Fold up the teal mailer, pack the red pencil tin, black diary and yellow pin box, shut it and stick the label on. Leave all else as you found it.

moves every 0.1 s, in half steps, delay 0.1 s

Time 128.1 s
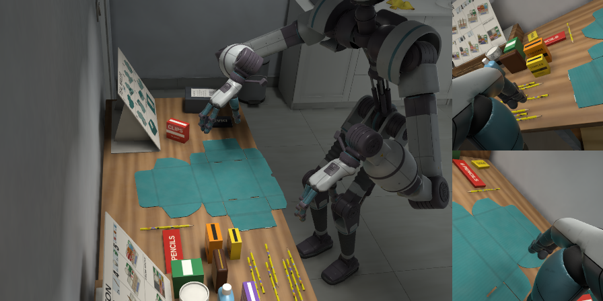C534 R513748657500600501416500445119t521486652i530630654m506630655e522736778 L586753550500600500584500554119t521514652i530370654m506370654e694768592

hold
B500501499
B499505497
B497509493
B496514489
B495519486
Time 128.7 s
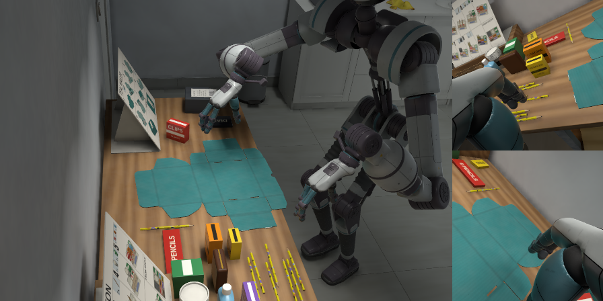C534 R514749658500600501415501447119t521486652i530630654m506630655e526736779 L586753550500600500585500553119t521514652i530370654m506370654e694768589

B494523484
B493526481
B493529478
B492532476
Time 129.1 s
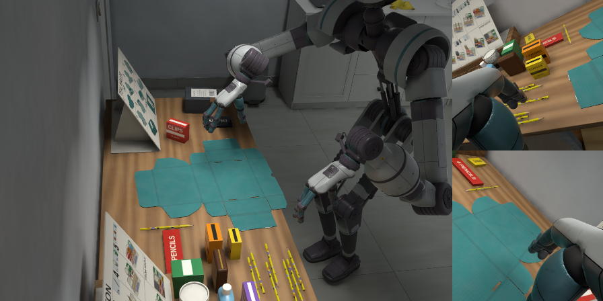C534 R518748658500600500413500450119t521486652i530630654m506630655e534736778 L585753547500600500587500549119t521514652i530370654m506370654e695768582

B491535474
B491537473
B491537472
B491538472
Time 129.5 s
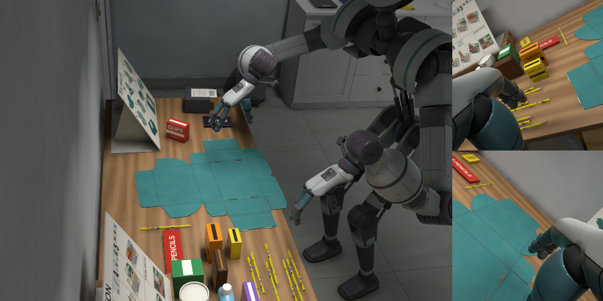C534 R526748659500600500409500458119t521486652i530630654m506630655e555736777 L583753543500600500591500541119t521514652i530370654m506370654e695768566

B491538472
B491537473
B491536474
B491534475
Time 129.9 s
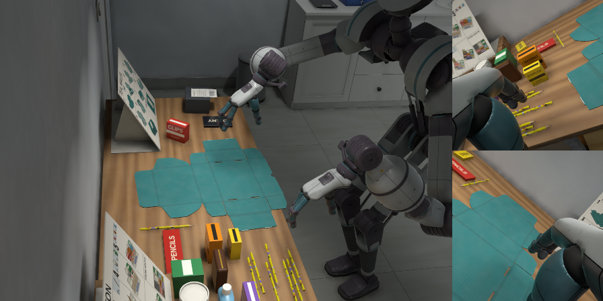C534 R532748659500600500406500465119t521486652i530630654m506630655e568736776 L581753539500600500594500534119t521514652i530370654m506370654e695768556

B492531476
B493529478
B494526481
B494522484
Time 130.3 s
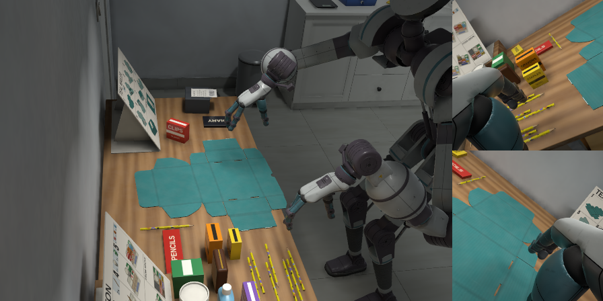C534 R540748659500600500404500473119t521486652i530630654m506630655e585736772 L578753536500600500596500527119t521514652i530370654m506370654e693768542

B495517487
B497513490
B498508494
B499504497
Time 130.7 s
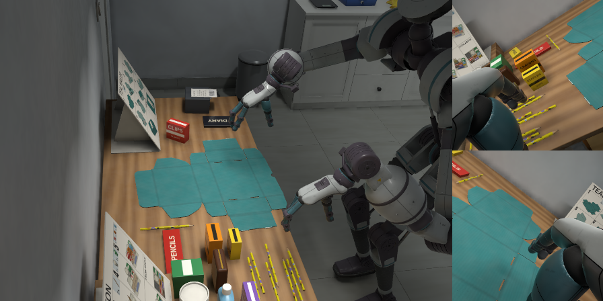C534 R543748659500600501403500476119t521486652i530630654m506630655e591736770 L577753534500600500597500524119t521514652i530370654m506370654e692768538

hold
hold
hold
hold
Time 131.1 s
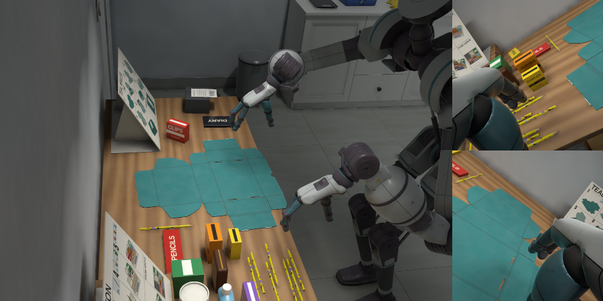C534 R543748659500600500403500476119t521486652i530630654m506630655e592736770 L576753534500600500597500523119t521514652i530370654m506370654e692768537

hold
hold
Li498500500m500515500
Li495500500m500548488
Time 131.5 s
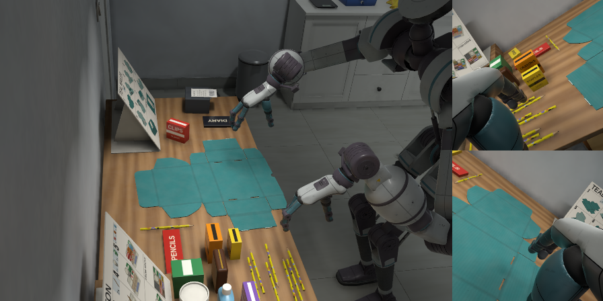C534 R543748659500600500403500476119t521486652i530630654m506630655e592736770 L576753534500600500597500523119t521514652i530370654m506370654e692768537

Li493500499m502569459
Li494500499m503555442
Lm503526453
Lm501506478
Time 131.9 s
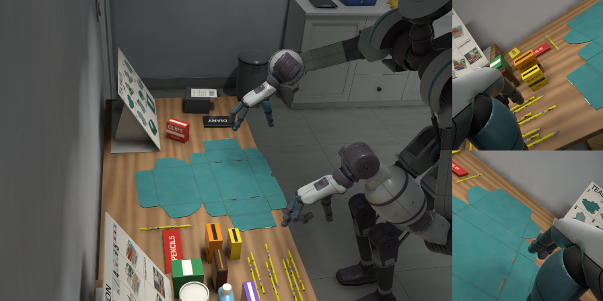C534 R543748659500600500403500476119t521486652i530630654m506630655e592736770 L576753534500600500597500523086t521514652i522371653m508443606e692768537

Lm500501494
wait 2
L499500502
L493500512
L486502525498500501500e490500501
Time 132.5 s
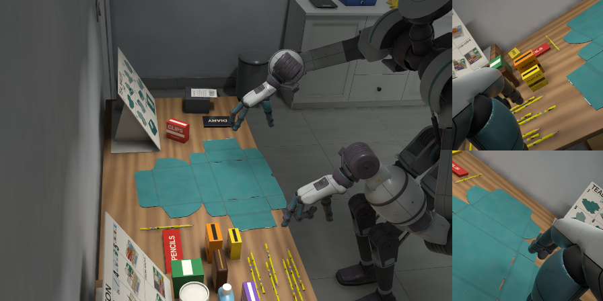C534 R543748659500600500403500476119t521486652i530630654m506630655e592736770 L576753534500600500597500523086t521514652i522371653m508445593e692768537

L479504539e485498500
L472504551496500501500e480498501
L468504565497500503500e474498503
L467506577497500503500e472498503
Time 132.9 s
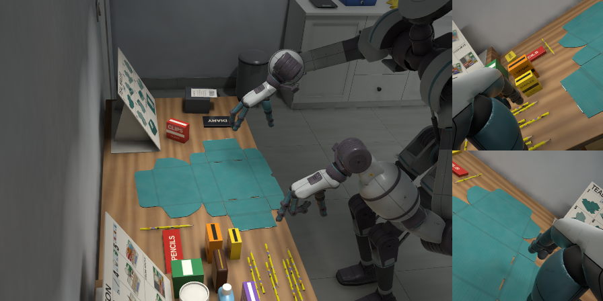C534 R543748659500600501403500476119t521486652i530630654m506630655e592736770 L572754542499600499597501523086t521514652i522371653m508445593e688768537

L466506588495500505500e468496504
L464502597496500507500e464494504
L468504604496500507500e462494504
L473504609496502507500e460494507
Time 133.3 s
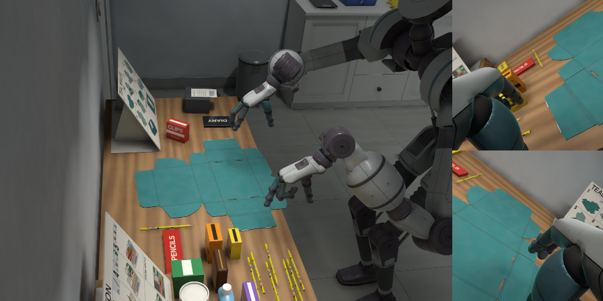C534 R543748659500600501403500476119t521486652i530630654m506630655e591736770 L564755560496600495597505523086t521514652i522371653m508445593e681767538

L477504614496504509500e460494507
L483506614497504511500e464492504
L491504612497504513500e466490503
L496504607498504515500e466490503
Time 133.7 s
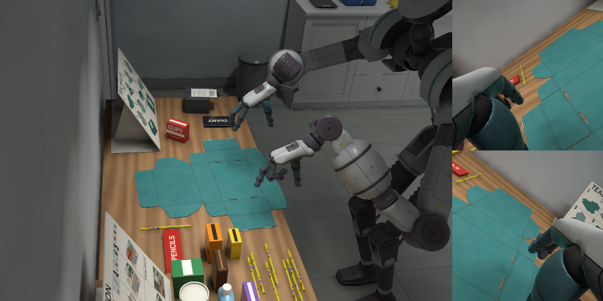C534 R543748659500600501403501476119t521486652i530630654m506630655e592736770 L559756584489599491597512521086t521514652i522371653m508445593e672765539

L501504603500506515500e468490503
L507506595501506512500e469490502
L511504586501506510500e474488503
L514504575503506510500e476490502
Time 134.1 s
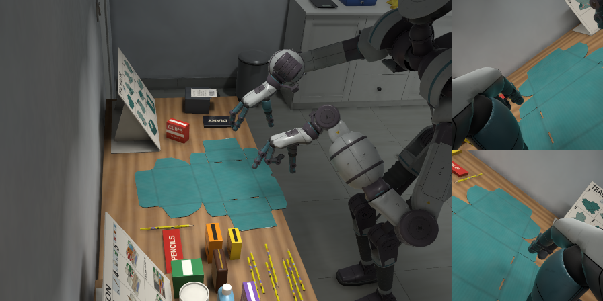C534 R543748659500600501403500476119t521486652i530630654m506630655e591736770 L559756607479597490596523518086t521514652i522371653m508445593e664763540

L513504563503506510500e479490499
L514506552502504508500e484492500
L511502541502504506500e488492501
L509502527503504503500e492496500
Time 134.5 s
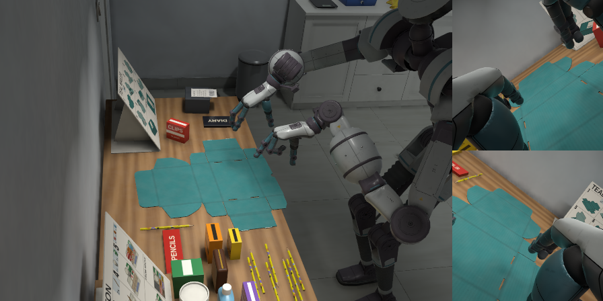C534 R543748659500600501403500476119t521486652i530630654m506630655e591736770 L562757621472596491594529515086t521514652i522371653m508445593e659761540

L506502515e496498499
hold
hold
L500502500500500500500
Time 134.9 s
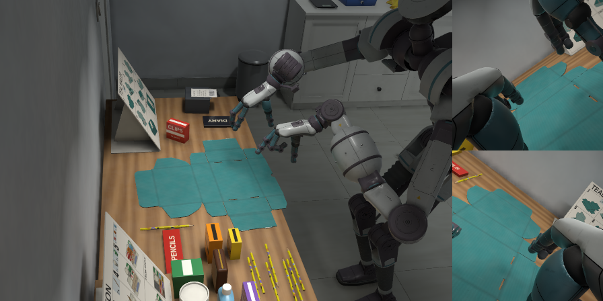C534 R543748659500600500403500476119t521486652i530630654m506630655e592736770 L563757625470595493594531514086t521514652i522371653m508445593e658760540

hold
hold
R495502495500494500500t500503501i500497501m500497500 L500504500t500497501i500511502
R489504490500488500500t500506501i500493501m500493500 L500508500t500493501i500514502
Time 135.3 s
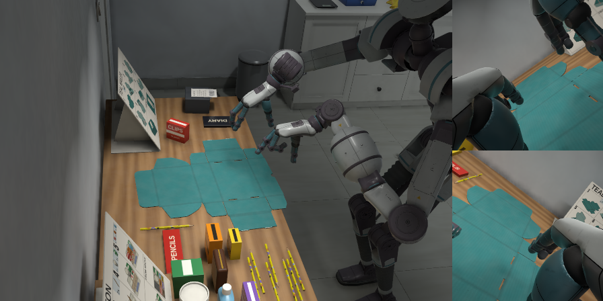C534 R543748659500600500403500476119t521486652i530630654m506630655e591736770 L563758625470595493594531514085t521514652i522371653m508445593e658761540

R484506488500482500500t500510501i500490501m500490500 L500510500t500490501i500515501
R482508486500478500500t500511501i500490500m500489500 L500510500t500490500i500512500
R479510485500476500500t500510500i500491500m500489500 L500512500t500490500i500511500
R479510483498476501500t500501500i500501500m500499500 L500514500t500490500i500510495
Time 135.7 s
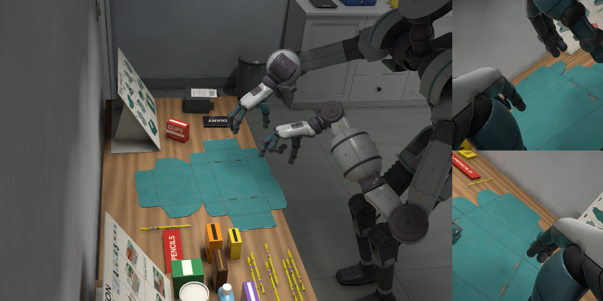C534 R540750656500600501407501464102t522497653i530619655m506620654e591735770 L563759625470595493594531514066t522504653i522388654m508445593e659761540

R479510483498476501500t500508500i500496500m500498500 L500514500t500489500i501510490
R479508483498474501500t500501500i500499500m500498500 L499514498t500490499i502510485
R478508481498474501500t500504500i500497500m500495500 L499514498t500490494i502509486
R478510481498474501500t500499500i500501500m500499500 L500516500t501489486i501504492
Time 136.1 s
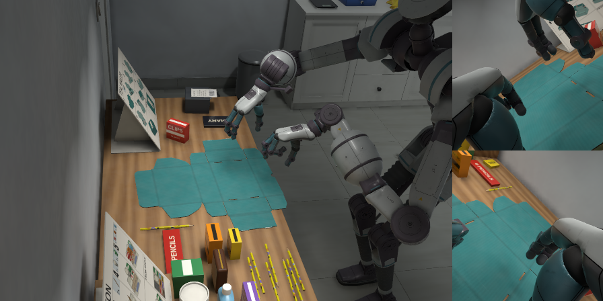C534 R535752652500600501415501447090t522504654i530614655m506615654e590734770 L563762625470595493594531514046t522491653i523403644m508445593e661762540

R478512481498474501500t500512500i500493500m500497500 L500518500t502489482i501503496
R479512483498476501500t500499500i500500499m500499500 L500518500t502491486i501503499
R479512483498476501500t500499500i500498500m500498500 L500518500t501496493e507500496
R479512483498474501500 L500520500t500497498i500502500e507500496
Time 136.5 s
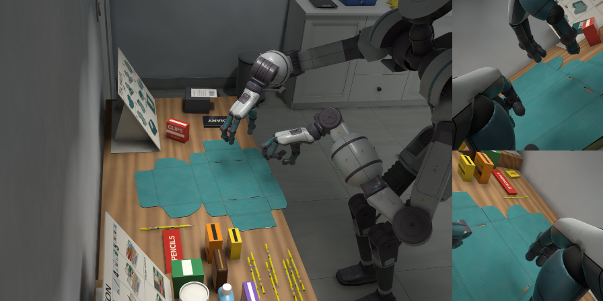C534 R530755648500600500428500430083t522508654i530611655m506612655e588733768 L563766625470595493594531514027t524475634i525410635m508445593e663763540

R479514483500474500500 L500520500e510502497
R479516483500476500500i500499500 L500520500t500498500
R478518481498476501500 L500518500t500500499i500502499m500500499
R478522481498474501500 L500516500t500499500i500500499
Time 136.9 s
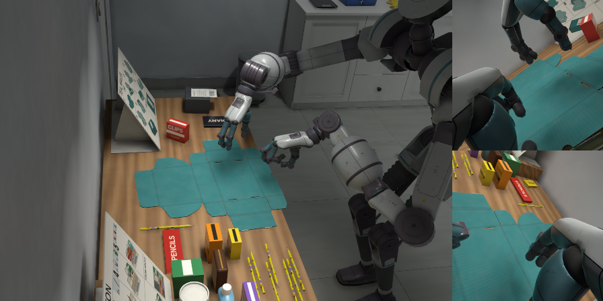C534 R526757644500600500441500419085t521505654i530611655m506611655e587733765 L563770625470595493594531514025t524474633i525411635m508445593e665763540

R479524483500474500500 L500516500i500499500
R477526483500476500500 L500516500
R479532483498476501500 L500514500i500500501
R479536483498474501500 L500512500
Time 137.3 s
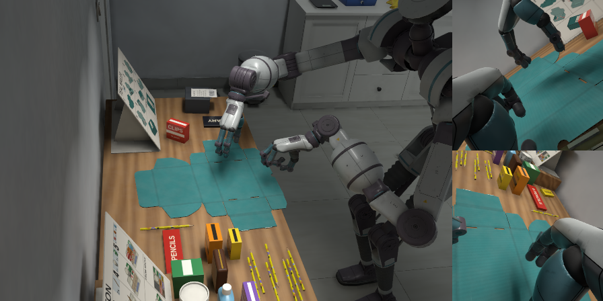C534 R521762640500600500458500409085t521505654i530610655m506611655e584733760 L563774625470595493594531514024t524473633i525411635m508445593e667764540

R481538482500476500500 L500512500
R483534484500478500500e489500474 L500510500
R486530487500482500500 L500510500
R487522491498486501500 L500508500
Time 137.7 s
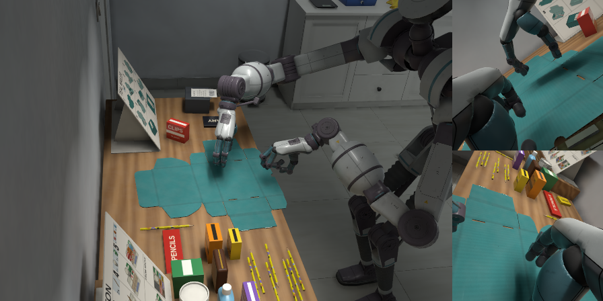C534 R517771636500600500477500403085t521505654i530610655m506611655e582734753 L563776625470595493594531514024t524472633i525412635m508445593e668765540

R494514493
R498504499
L500500500
hold
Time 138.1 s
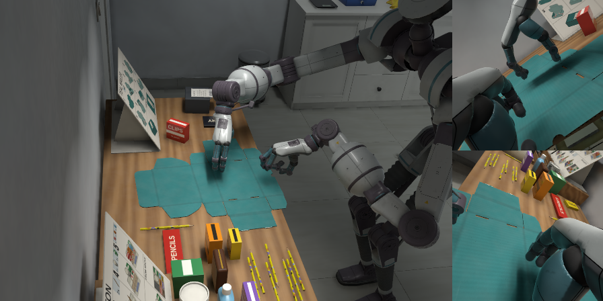C534 R515773635500600499482499402085t521505654i530610655m506611655e582735752 L563777625470595493594531514024t524472633i525412635m508445593e668765540

R500504500 L500502500499500502500
R501518502 L502512501495500514500
R503534503 L507524502494500524500e538510496
R505540503 L507536504493500527500e545512496
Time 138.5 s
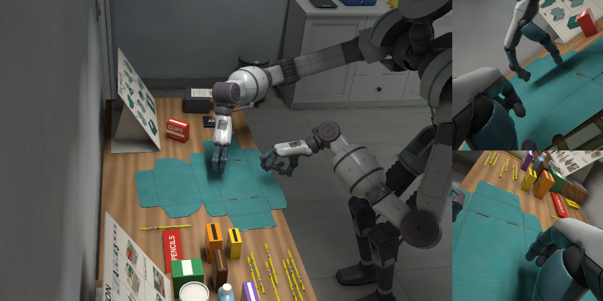C534 R515776635500600499481499402085t521505654i530610655m506611655e582735752 L563779625464593491592537513024t524473633i525412635m508445592e670766540

R502534501 L505540503494500524500e544514501
R500532500 L500542500498500515500e532510502
R500532500 L498540499
R500532500 L498524499
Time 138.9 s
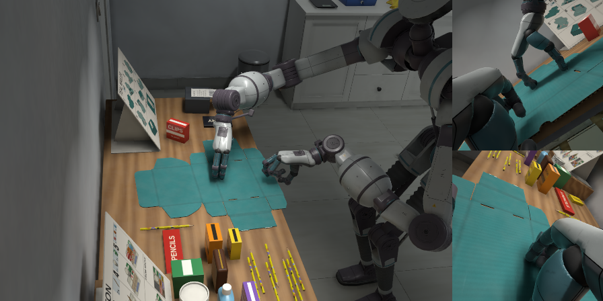C534 R516783635500600499481499402086t522504654i530610655m506611654e584738752 L563788626451587488586550512024t524473633i525412635m508445592e679768540

R501544502500500500500 L500510500
R501546504t500506500i500497500m500499500
R501546504t500510500i500494500m500497500
Rt500511500
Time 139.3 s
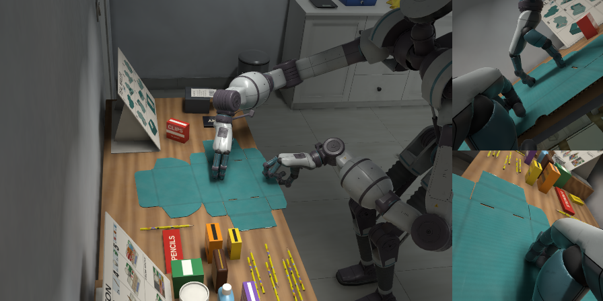C534 R516783635499600499481499402087t521503653i530610654m506610654e584738751 L563789626451586488586550512024t524473633i525412635m508445592e680769540

Rt500510501i500495501m500498501
Rt500509501i500497501m500499501
Rt500507501
Rt500506501i500498500m500500501 L491502498
L487504499
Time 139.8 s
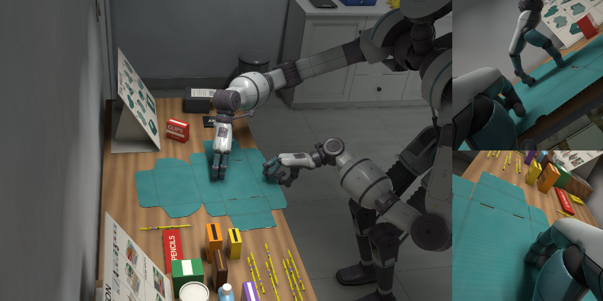C534 R516783635499600499481499402087t521503653i530610655m506610654e584739751 L563789626451586488586550512024t524473633i525412635m508445592e680769540

hold
hold
hold
Rt500507500 L484502496
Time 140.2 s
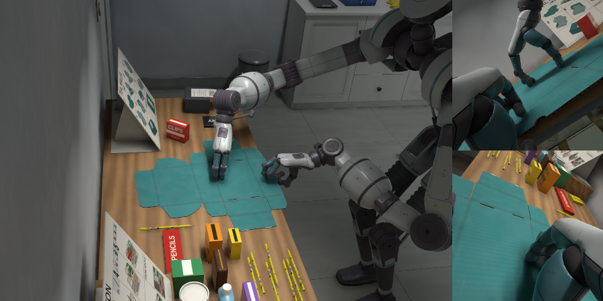C534 R516783635499600499481499402087t521503653i530610655m506610654e584739751 L562789626451586488586550512024t524473633i525412635m508445592e679769541

L473504493
R502546506 L467504494
R503546505t500506500 L472502495499500498500
R505548505t500505501i500499500 L480492495501500496500e481492497
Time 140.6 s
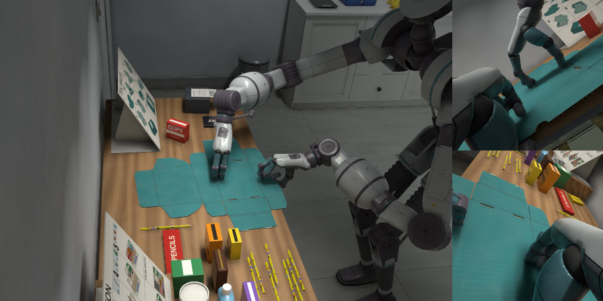C534 R516783635499600499481499402087t521503653i529610655m506610654e584739751 L558789625451586488586550512024t524473633i525412635m508445592e677769541

R506548507 L487484497502500493500e478490496
R508548506501498498500t501504501 L491480498502500493500e481492497
R508548506 L491480498502500491500t500499499e481492499
R508550506t501503500i501499500 L491476498502500491500e479490497
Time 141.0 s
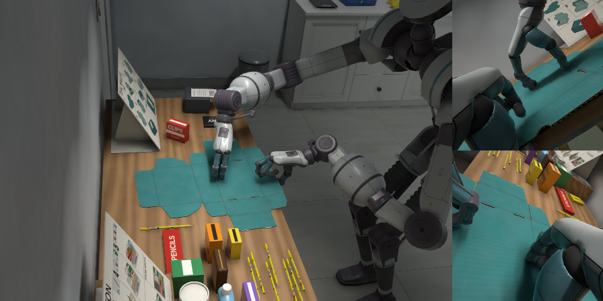C534 R516783635499600500481499402087t520504653i529611654m505611654e584739752 L557785624456589489588545512025t524473634i525412635m508445592e673767540

L489472499502500491500
Rt501502501m501499501 L485470498t500498499
L478464496501500496500
L467458492t500497498
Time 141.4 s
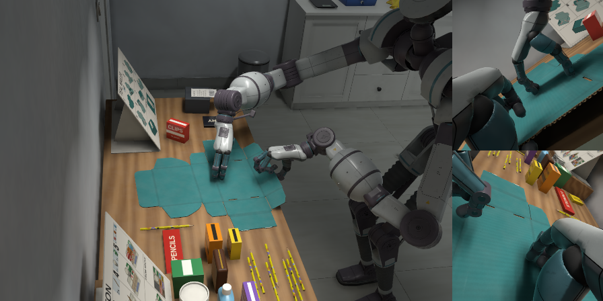C534 R516783636498600500481500402087t520504653i529611654m505611654e584739752 L555780624459590490590543513025t524474634i525412635m508445592e669765540

L458456489
Rt502502500 L452466476501500496500e462474489
Rt502504501i501497501 L451480463502500491500t499497498e466468482
L446494454503500489500e474472482
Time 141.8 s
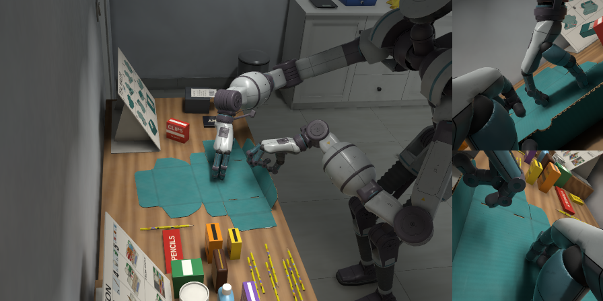C534 R516783636498600500481500402087t520505653i529612654m505612654e584739752 L547772620460591490590541513024t525473633i525412635m508445592e662762540

Rt502503501 L444508455503500489500t498497498e477476485
Rt502504500m501498500 L447520458503500489500
Rt502508500i501494500m501496500 L455522464503500489500
Rt502511500i501492500 L481500474t498498500
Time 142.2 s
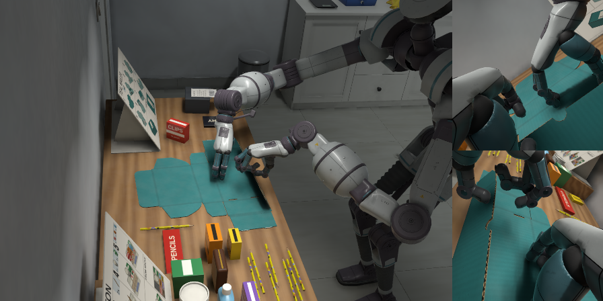C534 R516783636499600500481500402086t519505653i529612655m505612654e584739752 L537773612468594492593533514023t525471632i525412635m508445592e657757537

Rt502509501i501493501 L509472479
Rt502507501i501495501m501497501 L533456477500506500500t499500501
Rt502506501i501496501m501498501 L550454470501514502500e546460438
Rt502504500 L562466461503522503500t501501501e575446418
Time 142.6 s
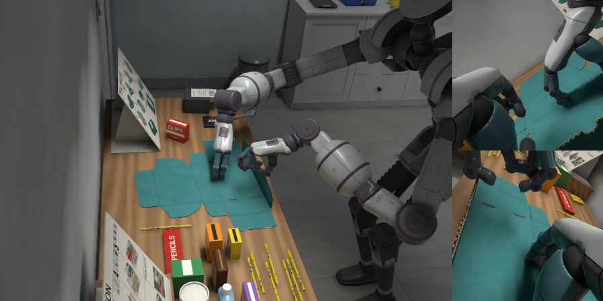C534 R517783636499600500481500402086t519505653i529612655m505610654e584739752 L543764606468594494594533509022t523470632i525412635m508445592e661751529

Rt502503500i501497500 L570484452503530505500t501502501e603436406
Rm501500501 L575494447503534505500
Rt502502501i501498500 L571502450503534503500
L552530463505526503500
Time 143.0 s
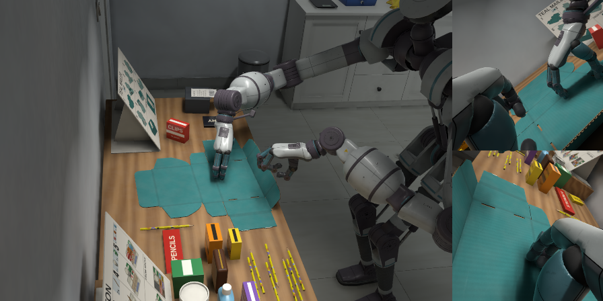C534 R517783636499600500481499402086t519504652i529612654m505610654e584739752 L559760597463593503592537488023t524472633i525412635m508445592e684736510

L529562476504516501500
L509582487502508499500
L492582492
L471560493e492518510
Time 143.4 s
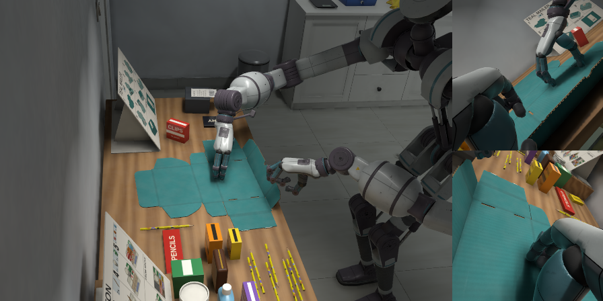C534 R517783636499600500481500402086t519505653i529612654m505610654e584739752 L564772594463592507591538482023t524472633i525412635m508445592e693733507

L456532489e475510509
L465514493
hold
hold
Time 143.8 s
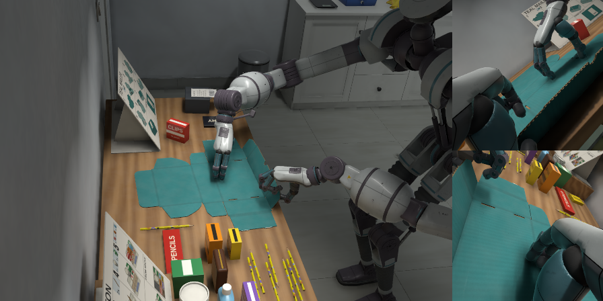C534 R516783636499600500481500402086t519504653i529612654m506610654e584739752 L558778592463593507591538482023t524472633i525412635m508445592e691737509

hold
hold
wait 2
L496506499
hold
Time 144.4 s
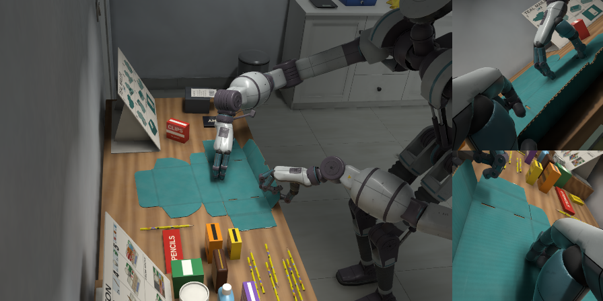C534 R517783636499600500481500402086t519505653i529612654m505610654e584739752 L558778592463593507591538482023t524472633i525412635m508445592e691737509

hold
hold
L478498494499512496500
L462494489498524494500
L457492493500530494500
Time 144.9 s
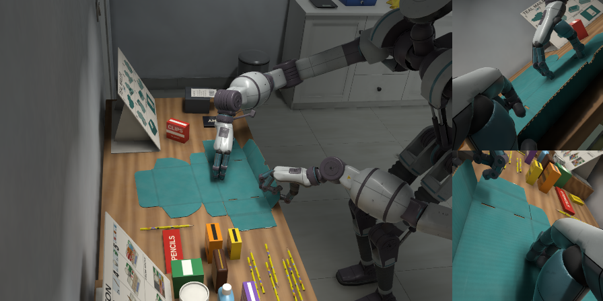C534 R517783636499600500481500402086t519505653i529612654m505610654e584739752 L557778592464593508590537479023t524472633i525412635m508445592e689735509

L463494502500534492500
L466494505498538492500
L467496509498538492500
L469496515498536492500
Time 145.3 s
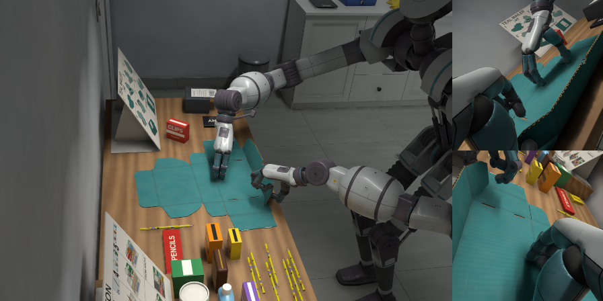C534 R517783636499600500481500402086t519505653i529612654m505610654e584739752 L550776592471595514584532456024t524473634i525412635m508445592e679723504

L470496518498536492500
L473496522498538492500
L476496527496538493500
L481496530496538493500t500499499
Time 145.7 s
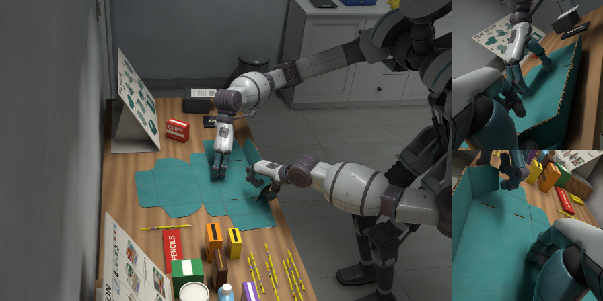C534 R517783636499600500481500402086t519505653i529612654m505610654e584739752 L546775596479596518570527434024t524473634i525412635m508445592e667715505

L484498533496538493500
L485500537497538495500
L490500540495538497500
L495502545497538497500e446508531
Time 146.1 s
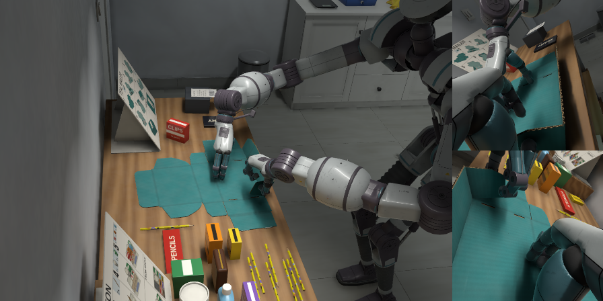C534 R517783636499600500481500402086t519505653i529612654m505610654e584739752 L543774603488597519550523417023t524472633i525412635m508445592e655717510

L500504548499538496500e450508530
L507508550499538498500e456514530
L513512548499536498500e463516531
L516518545499532498500e468516529
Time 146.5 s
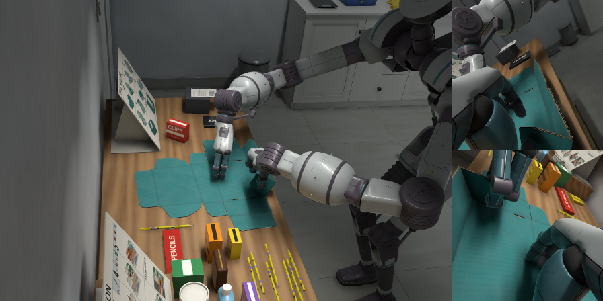C534 R517783636499600500481500402086t519504653i529612654m505610654e584739752 L545774612494598520525521405023t524472633i525412635m508445592e645719516

L519518538501526498500e477512523
L506496513501508498500
L485464483499488498500
L473442462500474500500t500501501
